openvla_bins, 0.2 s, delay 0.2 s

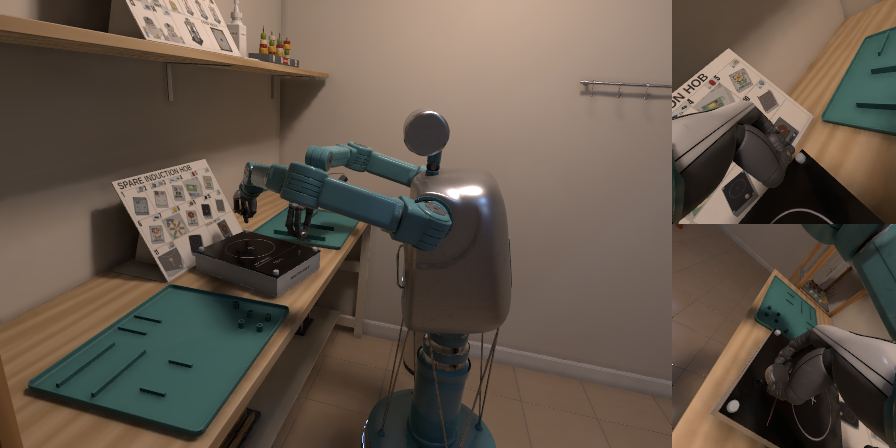R -101 21 1144, -6 94 33, -51 25 -82, 24, tips 15 26 124, 24 66 125, 6 66 125. L -293 -12 1296, -5 88 48, 69 38 -62, 0, tips 21 -44 80, 17 -47 124, 6 -44 75. Base. Camera 529, 6 -95 -32

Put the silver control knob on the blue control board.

128 128 128 128 128 128 26 128 128 128 128 128 128 128 128 128 128 128 128 128 128 128 0 128 128 128 128 128 128 128 128 128 128 128 128
